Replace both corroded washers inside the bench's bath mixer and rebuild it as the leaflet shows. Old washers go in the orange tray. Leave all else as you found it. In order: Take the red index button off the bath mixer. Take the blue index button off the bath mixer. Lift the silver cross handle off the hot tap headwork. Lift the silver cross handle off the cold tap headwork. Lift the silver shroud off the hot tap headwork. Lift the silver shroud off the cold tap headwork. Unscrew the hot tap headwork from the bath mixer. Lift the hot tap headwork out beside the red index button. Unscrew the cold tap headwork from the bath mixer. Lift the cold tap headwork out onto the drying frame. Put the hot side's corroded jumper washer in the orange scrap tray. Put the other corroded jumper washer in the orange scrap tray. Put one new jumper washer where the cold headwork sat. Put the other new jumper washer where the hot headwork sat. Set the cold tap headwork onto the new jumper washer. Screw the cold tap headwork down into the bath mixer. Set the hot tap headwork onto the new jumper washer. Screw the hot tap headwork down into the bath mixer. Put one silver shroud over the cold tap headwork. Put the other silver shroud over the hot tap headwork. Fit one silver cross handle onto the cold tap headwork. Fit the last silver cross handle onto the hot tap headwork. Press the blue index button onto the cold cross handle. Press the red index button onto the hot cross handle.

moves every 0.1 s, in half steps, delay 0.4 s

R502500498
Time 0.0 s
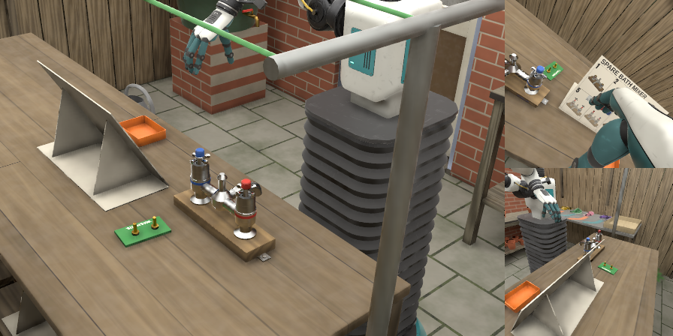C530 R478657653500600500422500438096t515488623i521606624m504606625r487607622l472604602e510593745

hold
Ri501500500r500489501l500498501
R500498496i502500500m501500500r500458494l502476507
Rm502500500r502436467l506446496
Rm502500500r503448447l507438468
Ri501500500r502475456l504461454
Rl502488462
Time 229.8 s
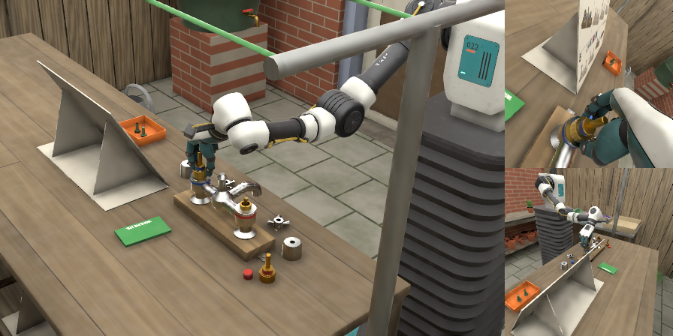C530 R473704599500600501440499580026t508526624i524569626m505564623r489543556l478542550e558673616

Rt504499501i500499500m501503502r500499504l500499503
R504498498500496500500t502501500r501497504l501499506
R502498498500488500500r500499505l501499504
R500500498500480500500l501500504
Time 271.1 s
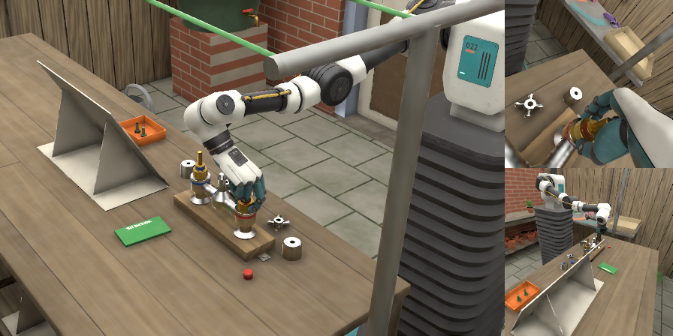C530 R500705564501600500582500442028t515525624i524568625m506569625r490540562l479539556e548648609

Rt503532488i498483495m500485494l500501498
Rt503535486i497481494m499483493
R504494498500504502500t503537485r499501498l500501499
R504494498500518502500t503536485l500501499
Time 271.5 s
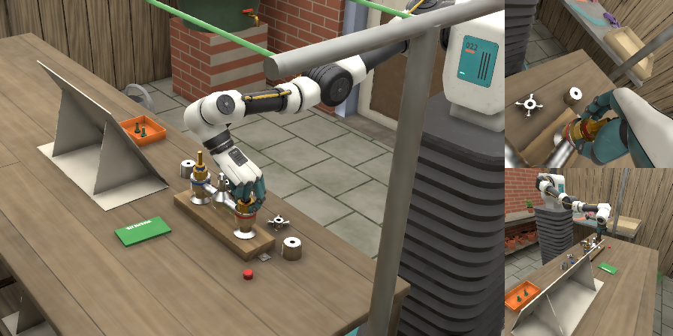C530 R500704564501600500581500442028t515525624i524568626m506569625r491540558l479540553e548649609

R502496498500532500500t503535486r499501499
R502496498500546500500t503534486i498482494m500485493r500502499l500501499
R502496498500560500500t503533488i498483495m501485494
R504494498498568502500t503531488m501486494
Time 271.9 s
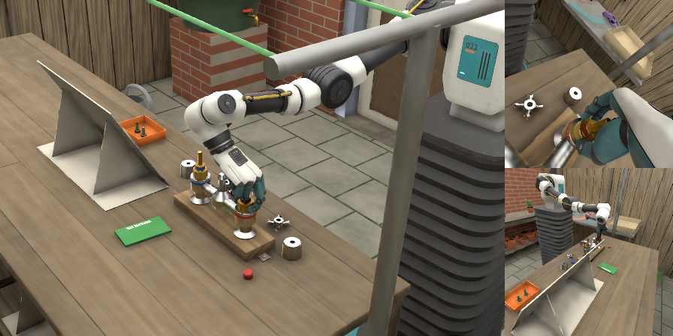C530 R501704564500600501578500438028t515525624i524568626m505568625r490541557l479541552e549654611

R504494498500570502500i498484495
R504496498500568500500t502527491i498487496m499488496
R502496498500560500500t503522493i498489497m499490497
R502494498500552500500t505524493m499489496
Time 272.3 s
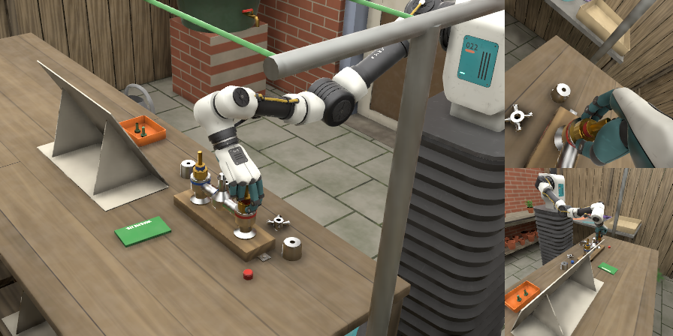C530 R501704563500600500548500412028t515525624i524568626m506568625r490543556l478542551e554670620

R500494498500548502500t508527491i497488496m500487495
R498496498500548502500t510528491i497488496
R498496500500550502500
R498494500502550500500t512530490i497487496m498486495
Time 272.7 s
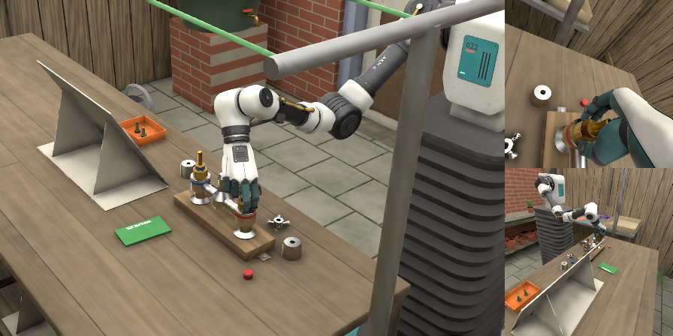C530 R501704563501600500507500400028t510525624i525566625m506569626r490543556l478542551e560681626

R498494500502550500500t513530489m498485494
R498496502502548502500t515531489
R500496502502548502500
R502496500502546502500t516530489i496485495m499487495
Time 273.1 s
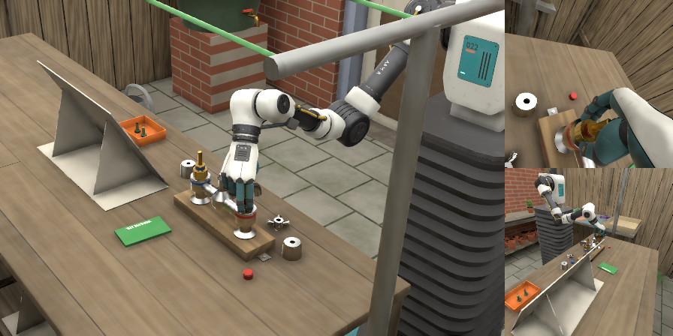C530 R501704563501600500474500404028t508525624i525566625m507569626r490543556l478542551e566686626

R502496500502530500500
hold
R498496502t517530489m500485494
Rt517531488
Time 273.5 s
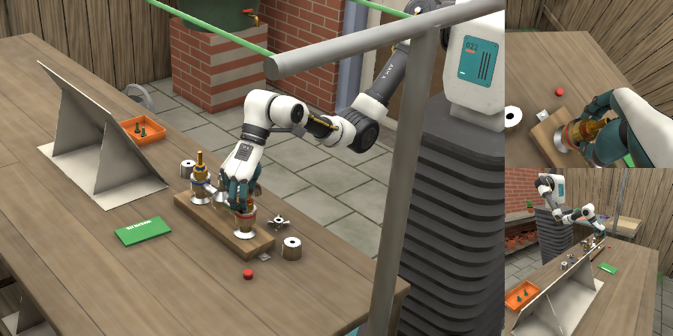C530 R501704563501600500444500417027t509525624i525567625m506569625r490543556l478542551e573689623

Rt513522494i497489497m500489496
Rt504507499i499497499m499497499
Rt499499500i500501500m499501500
Rt500497500i500503500m499503500
Rt500494500i500505500m500506500
Rt503493500i499507500m500507500r500499502l500499501
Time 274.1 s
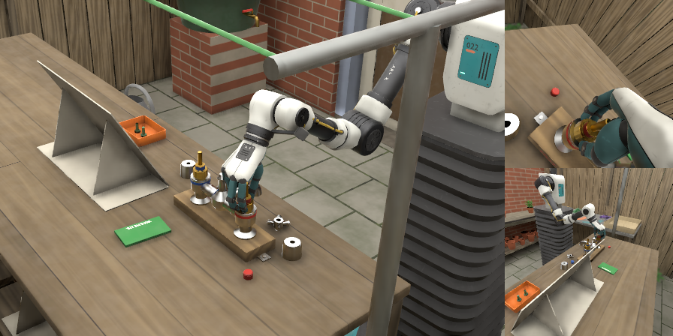C530 R501704563501600500441500420028t509525624i525567625m506569625r490543556l478542551e573689622

Rt504495500m501503500r500498506l501498505
Rt504499500i499503500r500498505l500498504
Rt503510501i499491500m501492500r500498508l501498507
Rt502513501i499487500m500488500
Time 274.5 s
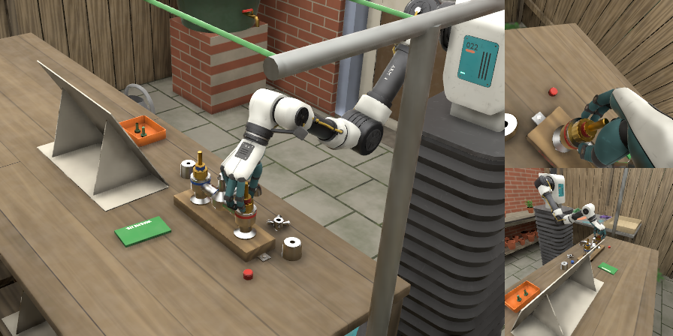C530 R500704564500600500440500420039t510519624i525573625m505575625r490543556l478542551e573689622

Rt502512500i500487500m500488500
Rt502509497i499496498m500497498
Rt503526491i498488496m499491495r500501498l500501498
Rt505540482i497481492m499484491r500500497
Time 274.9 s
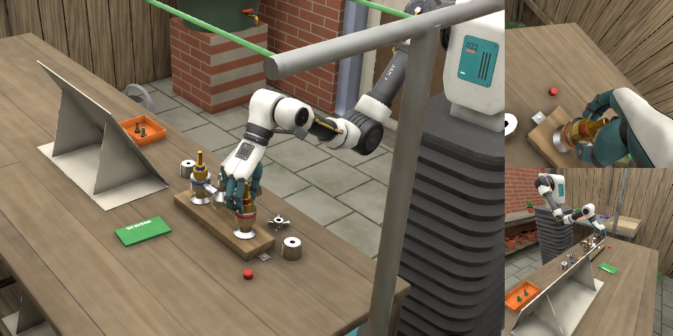C530 R500704563501600500440501420031t514523625i524570626m506570626r490540565l479539558e573689622

R504498500500502502500t506542481i497479492m499482491l501500497
R504498498500512502500t506542480i497476491m499479491r500500497l501501498
R506498497500524500500r500500497l501501498
R506498499500532500500i497476492l500500498
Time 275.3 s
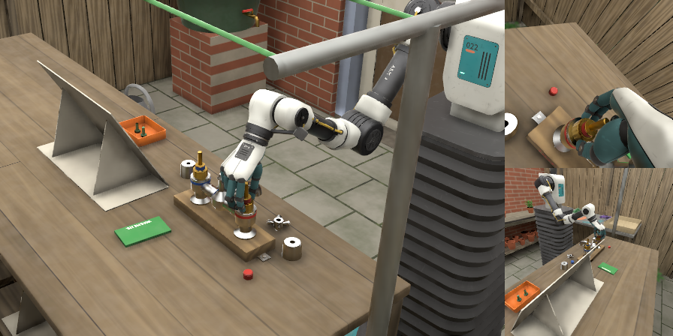C530 R500704564501600500440501420028t514526624i524569625m506568625r490540563l479540557e573689622

R504498498500536500500t510541481r500500497l500500498
R504498498500540500500
R502498498502542500500t513540481r500501497l500501498
R502498500502542500500
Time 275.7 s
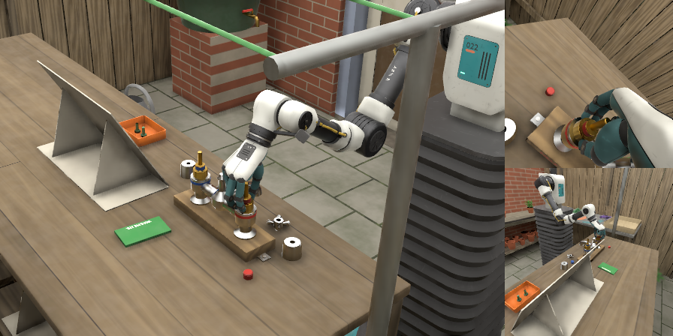C530 R501704564500600500427500432026t509527623i525568625m504568625r490540560l479540555e577690620

R502496502502542500500t518540481m501478490l500501498
R502496502502544500500t521540482r499501499
R502496504502544500500
R504496504502544500500t525538483m498478491
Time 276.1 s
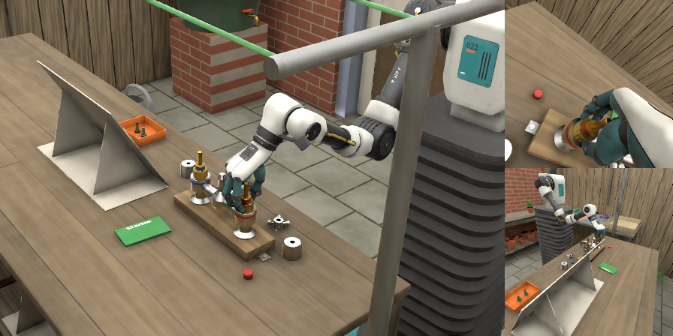C530 R501704563500600500412500452024t504528622i526566625m505569625r490541558l479541553e581690615

R504496504502542500500t526537484i494481493m497479491r500501499
R503496506502528500500t526536484i494482493
R501498508502514500500t527535485i494483494r500501499
Rt527534486i494484494r500501499
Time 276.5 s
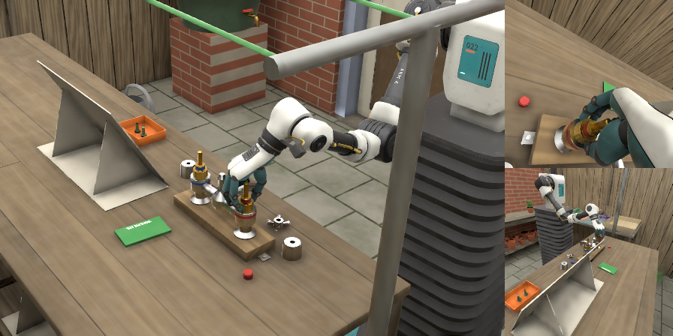C530 R501704563500600499402500479024t502529622i527564625m508570625r490542557l478541551e584688610

Rt527533486m498478491
R501498510t519524493i495488496m499484495
Rt506507499i498497499m500495499
Rt500499500i500501500m500501500r500499500
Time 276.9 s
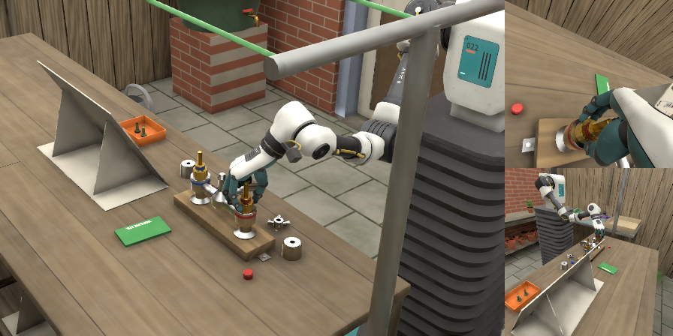C530 R501704562500600499401500489024t502528622i527564625m507571626r490543556l478541551e585688609

R501498510t500497500i500503500m500503500
Rt501494500i500504500m500504500r500499501
Rt506485501i500512500m500512500r500499504l501498503
Rt509488501i497513499m499507499l500498505
Rt509493501i496510499m499502499r500499507l500499504
Rt506499501i497502500l500500502
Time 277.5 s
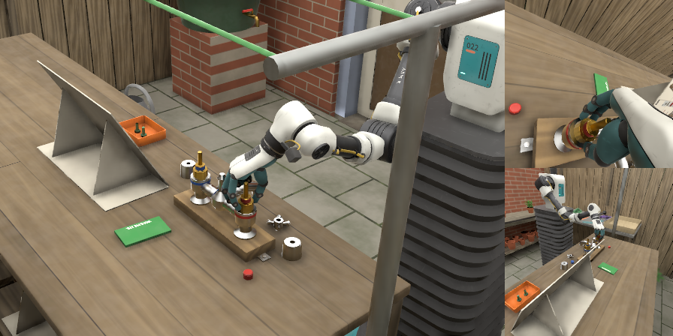C530 R501704564500600500400500491030t502526622i528569625m507573626r490542556l478541551e585688609

Rt504501501i499498501r500500504l500500502
Rr500500502
Rr500500502l500500502
Rt501500500
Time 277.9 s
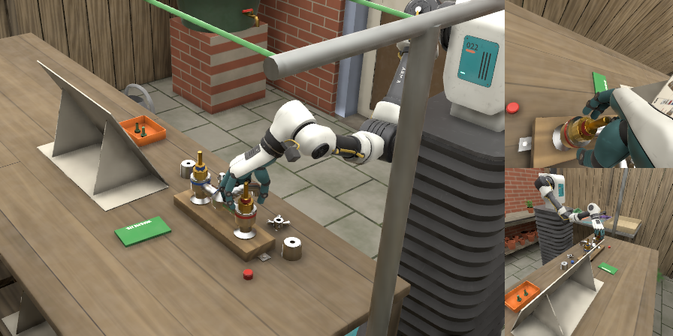C530 R501704564500600500400500492052t511514624i524581625m506580625r490540562l478540556e585688609

Rl500500502
hold
Rl501500501
hold
R502500500
hold
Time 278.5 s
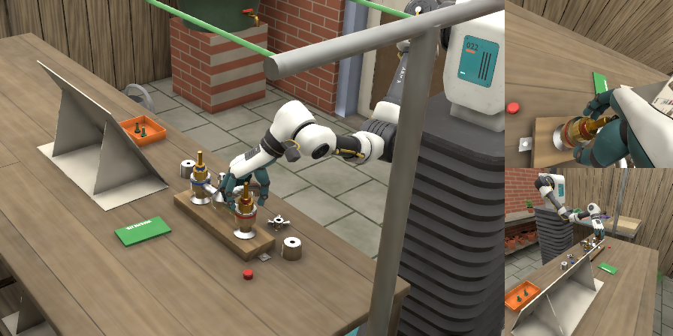C530 R501704564500600500400500492049t515515624i524579626m506579625r490540566l479540559e585687609

hold
R502496500
R502472500
R502440500t500496500i500504500m500504500
R502418500
R498412504500498500500m500503500
R481430524500494500500
R460454550500488500500
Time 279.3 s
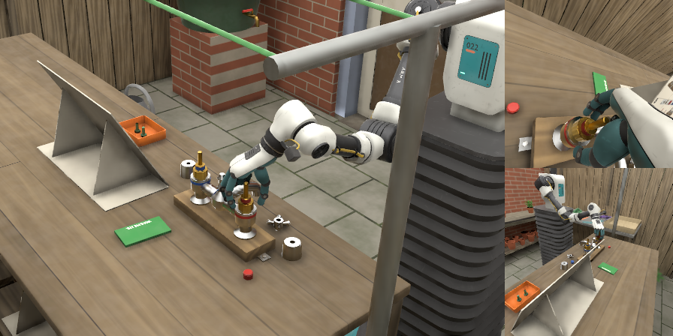C530 R501701564500600500400500492049t515515624i524579626m506579625r490540566l479540559e584686607

R441478572500482500500
R430490584500478500500
R427500588500476500500
R427502590500476500500
